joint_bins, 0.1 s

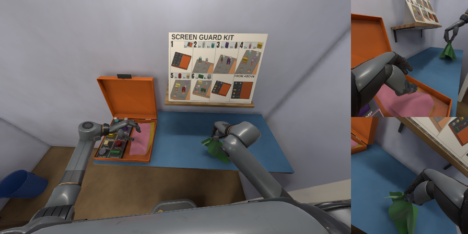R joints -18 37 -17 139 10 -74 39, 426 -238 179, 1 8 -100, 100 -6 1, 0, tips 16 37 125, 24 51 125, 6 50 125, -13 47 121. L joints 6 27 3 74 -88 78 128, 500 195 137, -21 -61 -76, -73 61 -29, 40, tips 17 -19 124, 26 -75 125, 6 -75 124, -15 -76 121. Torso joints 768. Base. Head -5 50. Camera 127 -7 718, 64 -6 -77, -9 -100 0

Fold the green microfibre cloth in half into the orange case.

133 126 122 127 125 125 130 0 128 128 128 128 128 128 128 128 128 128 128 128 128 123 130 128 125 129 135 107 128 128 128 128 128 128 128 128 128 128 128 128 128 128 128 128 128 128
